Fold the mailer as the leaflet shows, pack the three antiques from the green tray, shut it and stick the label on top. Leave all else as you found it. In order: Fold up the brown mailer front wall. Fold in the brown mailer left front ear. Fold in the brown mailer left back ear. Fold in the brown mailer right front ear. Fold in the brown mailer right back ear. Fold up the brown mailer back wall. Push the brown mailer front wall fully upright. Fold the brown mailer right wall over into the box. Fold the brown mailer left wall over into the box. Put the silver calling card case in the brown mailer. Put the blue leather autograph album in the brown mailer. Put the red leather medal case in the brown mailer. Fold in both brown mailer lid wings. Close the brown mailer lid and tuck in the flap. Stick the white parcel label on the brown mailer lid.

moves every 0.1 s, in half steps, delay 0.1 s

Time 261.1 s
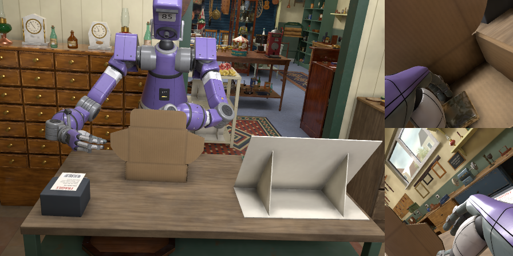C519 R428622539598517503506483402035t515522625i524572625m506572625r490540566e389620634 L480652556500600498497502600066t515494625i523413626m506413625r490459562e542615624

Lr500501503
hold
Lt500499500
L500496500
L500472502
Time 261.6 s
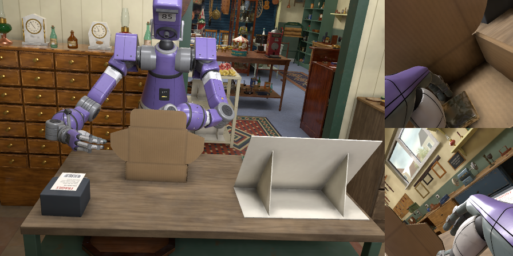C519 R428622539598517503506483402035t515522625i524572625m506572625r490540566e389620634 L480652556500600498497502600066t515494625i523413626m506413625r490460566e542615624

L500444502
L500432502
L500432502
L500432502e501470476
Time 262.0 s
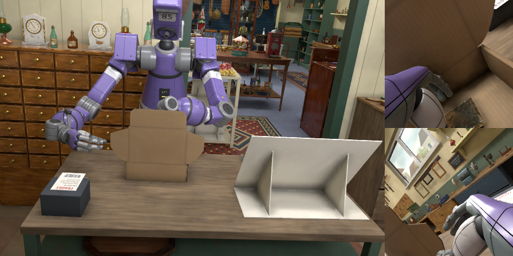C519 R428622539598517503506483402035t515522625i524572625m506572625r490540566e389620634 L480641556500600498497502600065t515494625i523413626m506413625r490460566e542611621

L500434502
L500460502
hold
hold
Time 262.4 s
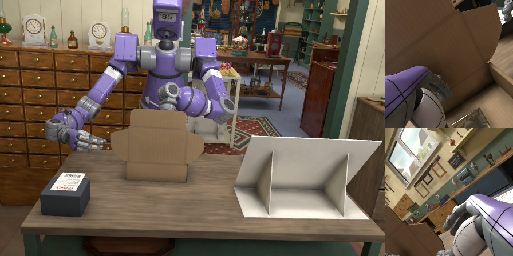C519 R428622539598517503506483402035t515522625i524572625m506572625r490540566e389620634 L480630557500600498497502600065t515493625i523413626m506413625r490460566e542607618

hold
L535490524t500507500i500493500m500493500
L572482548t500512500i500488500m500488500
L596484549500502500500t500516499i500487500m500483500
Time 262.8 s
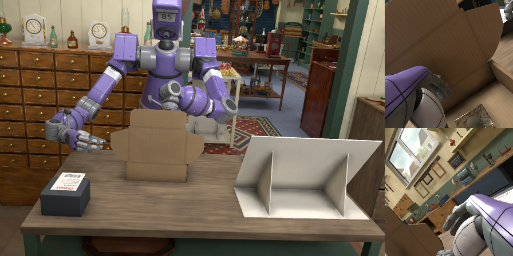C519 R428622539598517503506483402035t515522625i524572625m506572625r490540566e389620634 L487628562500600498497502600077t515499625i524407626m506407625r490460566e549608621

L600492537502504500500t500513498i500490499m500487500
L605498525502504498500i500494499e593486555
L605500519502506498500i500495499e591478561
L605500517500506500500e587474567
